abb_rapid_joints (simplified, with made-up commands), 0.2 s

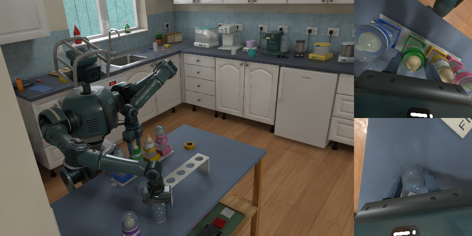R joints 91 14 -107 51 -78 77 83, 609 -132 22, 1 1 -100, -74 -67 -1, 54. L joints 127 19 -114 127 115 -63 109, 288 45 122, -1 1 -100, -25 97 2, 57. Torso joints 374. Base. Camera 1288 -745 867, -61 67 -42, 76 65 -6
T_ROB_R: MoveAbsJ [91.2,14.2,-107.2,50.5,-77.9,77.0,82.5], v10, fine, tool0;
T_ROB_R: g_MoveTo 53.6;
T_ROB_L: MoveAbsJ [127.0,18.8,-114.4,127.1,115.0,-62.9,108.9], v10, fine, tool0;
T_ROB_L: g_MoveTo 57.3;
Set_torso [373.6];
Set_base [0.0,0.0,0.0];

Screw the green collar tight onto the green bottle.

T_ROB_R: MoveAbsJ [91.3,14.2,-107.1,50.4,-77.9,77.1,82.5], v10, fine, tool0;
T_ROB_R: g_MoveTo 50.6;
T_ROB_L: MoveAbsJ [123.3,20.0,-111.4,127.0,112.7,-66.1,83.0], v80, fine, tool0;
T_ROB_L: g_MoveTo 54.2;
Set_torso [372.4];
